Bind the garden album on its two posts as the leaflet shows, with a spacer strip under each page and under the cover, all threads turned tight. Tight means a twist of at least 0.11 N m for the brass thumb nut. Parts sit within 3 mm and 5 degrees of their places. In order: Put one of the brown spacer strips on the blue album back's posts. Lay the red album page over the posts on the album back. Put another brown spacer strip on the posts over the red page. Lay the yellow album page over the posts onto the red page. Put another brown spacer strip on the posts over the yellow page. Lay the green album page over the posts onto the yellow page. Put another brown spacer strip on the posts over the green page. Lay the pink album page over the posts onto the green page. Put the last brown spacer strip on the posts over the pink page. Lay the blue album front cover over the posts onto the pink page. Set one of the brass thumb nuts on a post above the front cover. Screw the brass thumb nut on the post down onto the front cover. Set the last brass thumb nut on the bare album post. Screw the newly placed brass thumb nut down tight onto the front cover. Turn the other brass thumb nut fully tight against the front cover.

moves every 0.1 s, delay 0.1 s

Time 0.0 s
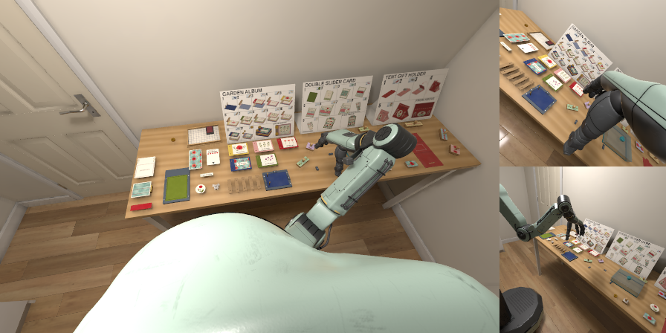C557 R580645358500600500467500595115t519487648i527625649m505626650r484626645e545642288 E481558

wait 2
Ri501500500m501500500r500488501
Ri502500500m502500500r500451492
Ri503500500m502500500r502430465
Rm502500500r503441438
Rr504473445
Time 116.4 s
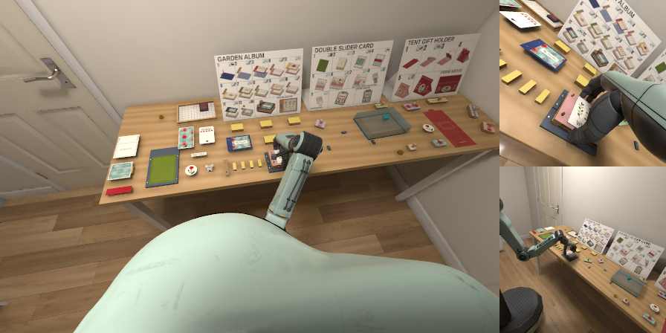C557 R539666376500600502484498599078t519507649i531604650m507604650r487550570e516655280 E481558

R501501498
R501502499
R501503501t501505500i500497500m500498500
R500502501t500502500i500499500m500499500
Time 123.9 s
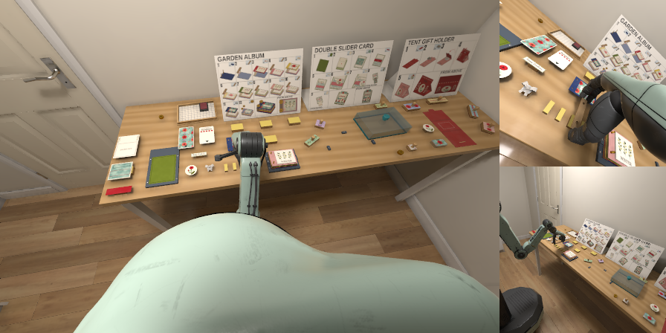C557 R498656369499600502483498599078t519508649i531605650m508604650r487552567e502657275 E481558

R552500508
R550500508
R545501508
R535505506
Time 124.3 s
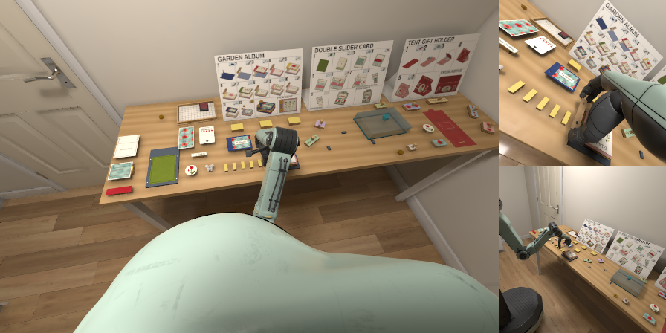C557 R521656372499600502484498599078t519508649i531605650m508604650r487552567e510656280 E481558

R524508504
R512510502
R504509501
hold
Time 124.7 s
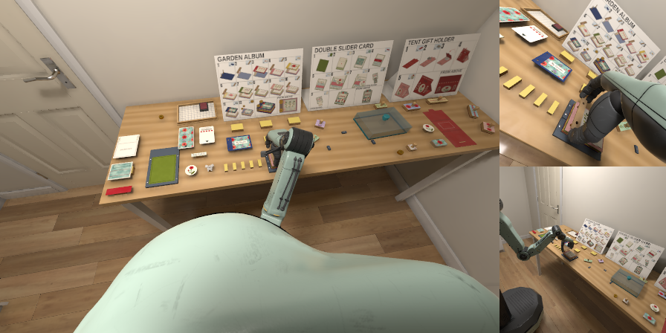C557 R530660374500600502484498599078t519508649i531605650m508604650r487552567e514655281 E481558

R499502500
R499500500
hold
hold
hold
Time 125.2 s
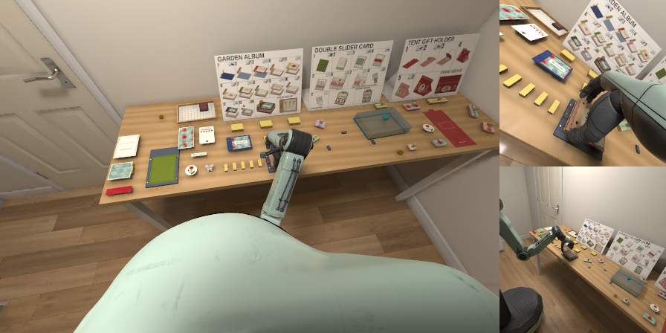C557 R530660374500600502484498599078t519508649i531605650m508604650r487552567e514655280 E481558

R500501500
R500503500
R500503500
R499503500
R499502501
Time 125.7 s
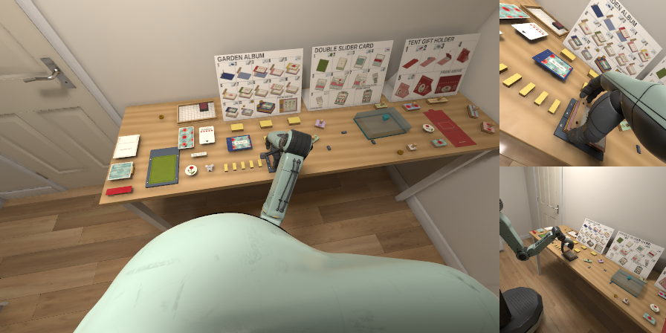C557 R530661374500600502484498599078t519508649i531605650m508604650r487552567e513655280 E481558

hold
R500500500
R499501499
R500501498
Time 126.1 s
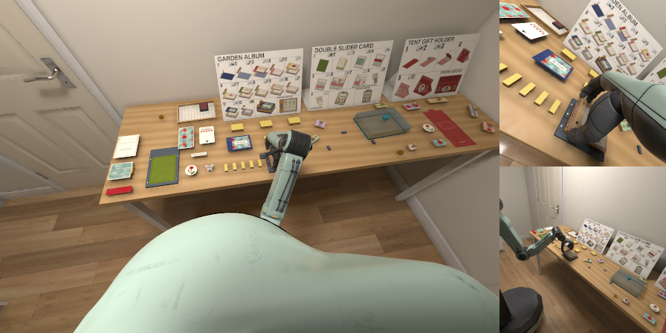C557 R530662374500600502484498599078t519508649i531605650m508604650r487552567e513655279 E481558

hold
R502500500
R502501501
R500501502
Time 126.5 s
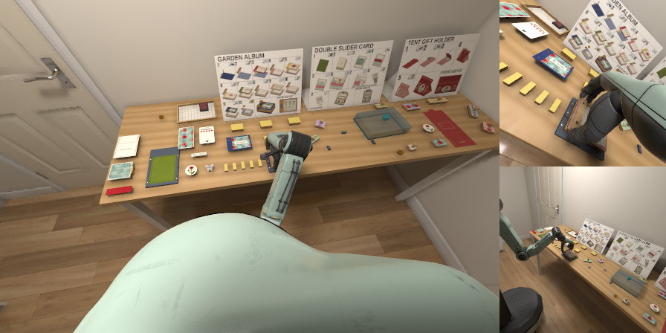C557 R530662374500600502484498599077t519508649i531605650m508603650r487552567e513656279 E481558

Rt501508500i499494500m500497500
R499500500
R499501499
hold
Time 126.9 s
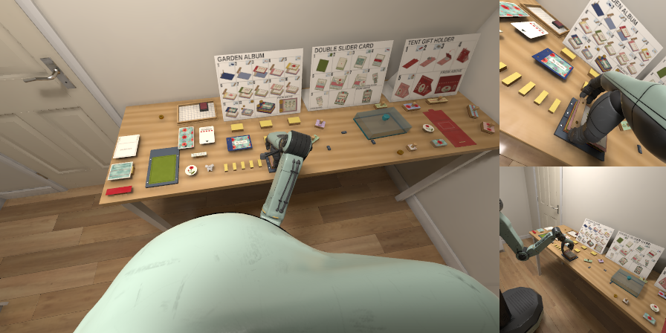C557 R530663374500600502484498599076t520508649i531605650m508601650r487552567e513655279 E481558

hold
R499502500
R499503500
R498503500
R498502499
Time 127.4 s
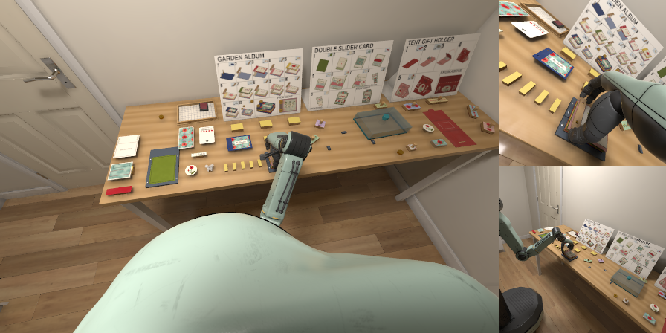C557 R530663374500600502484498599075t520508649i531605650m507601650r487552567e513656279 E481558

R499502499
R501501499
R502501499
R501501501
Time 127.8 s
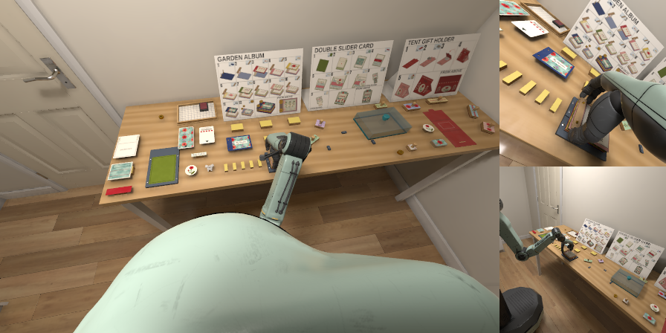C557 R530664374500600502484498599075t520509649i531605650m507601650r487552567e513656278 E481558

R499501502
R498501502
R498501500
R498501499
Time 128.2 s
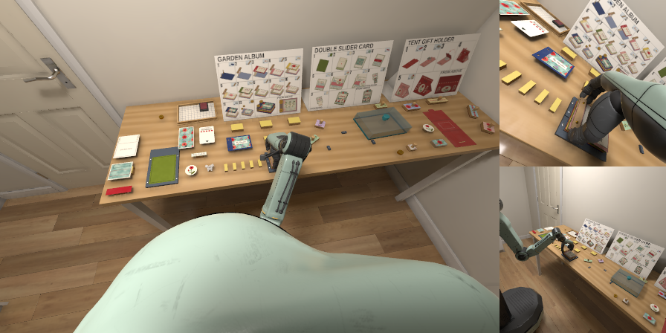C557 R530664374500600502484498599076t520508649i531604650m507601650r487552567e513656279 E481558

R499501498
hold
R500502499
R500503500t500506500i500496500m501499500
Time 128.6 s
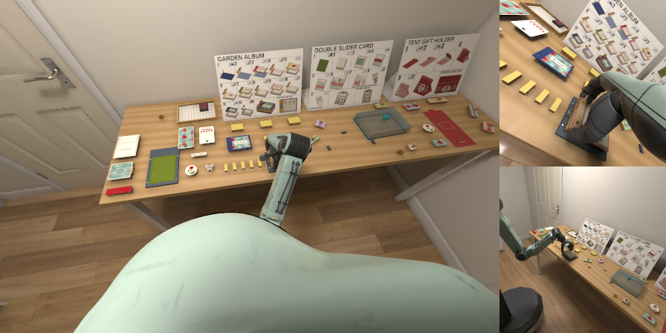C557 R530664374500600502485498599075t520509649i531605650m507601650r487552567e513656278 E481558

Rt500502500i500499500
R499502500500500500500t500499500i500501500m500501500
hold
Rt500499500i500501500m500501500
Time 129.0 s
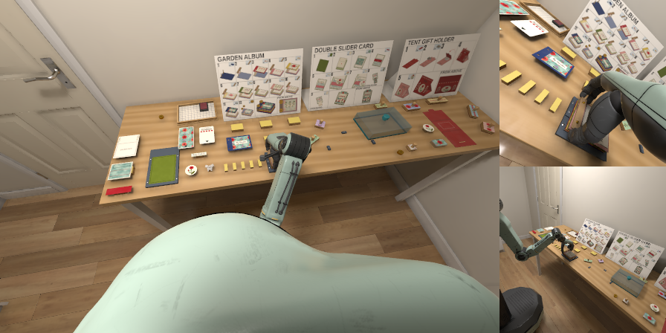C557 R530664374500600502485498599078t519507649i531606650m507602650r487552567e512656278 E481558

Rt500499500i500501500m500501500
Rt500497500i500503500m500504500
Rt500494500i500505500m500509500r500498504
Rt500496500i500503500m501509500r500497507
Rm501504500r500497509
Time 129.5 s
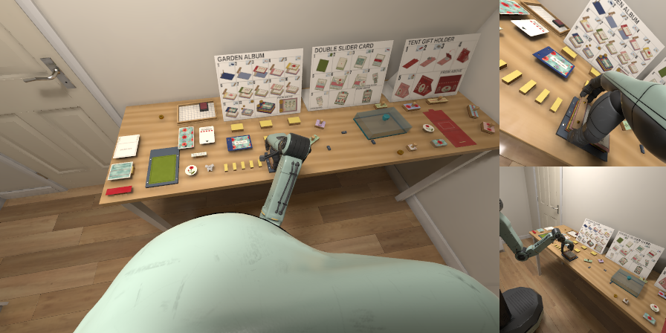C557 R530665374500600502484498599085t519504649i531609650m507607650r487551568e512656278 E481558

Rr500499507
Rr500500505
Rm500499500r500500503
hold
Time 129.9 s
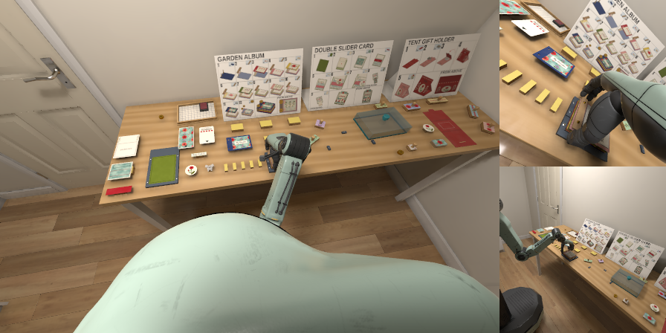C557 R530665374500600502484498599090t519502649i531610650m508611650r487549578e512656278 E481558

hold
R500495500499500500500r500500501
R500490500
R500490500499499500500
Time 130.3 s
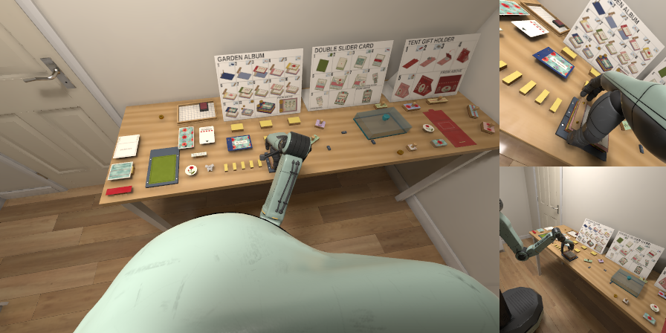C557 R530663374500600501484499599090t519502649i531610650m508611650r487549580e513656278 E481558

R499492500498499500500
R500495500
R500498500
hold
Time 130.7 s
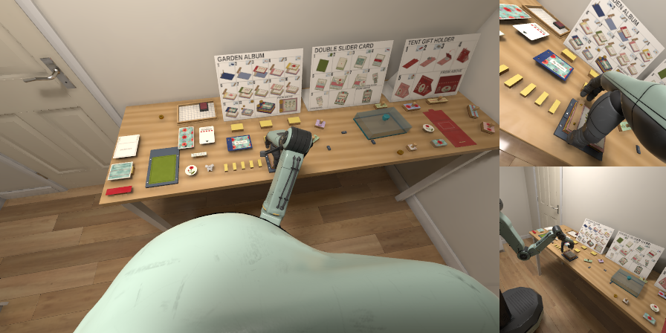C557 R530660374500600500484500599090t519502649i531610650m508611650r487549580e514655281 E481558

Rt500503500i500498500m500498500
Rt500506500i500494500m500495500
Rt500509500i500491500m500492500
Rt500510500i500490500m500490500
Rt500505500i500495500m500495500
Rt500504500i500495500m500495500
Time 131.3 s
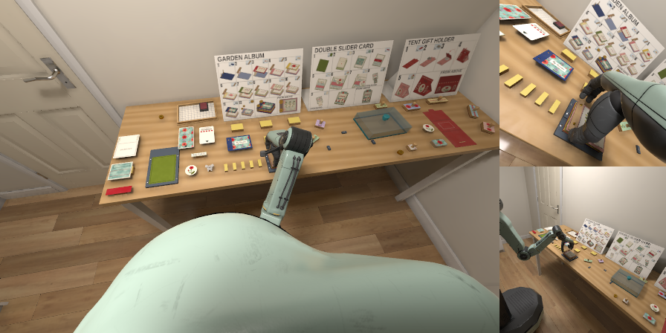C557 R530660374500600500484500599073t519510649i531601650m508603650r487549580e514655281 E481558

Rt500499500i500499500m500499500
Rt500503500i500498500m500498500r500500499
Rt500501500i500499500r499500500
Rr499500500
Rt500505500i500497500m500497500r500500499
Rt500501500i500499500m500499500r501500500
Rt500502500i500499500m500499500
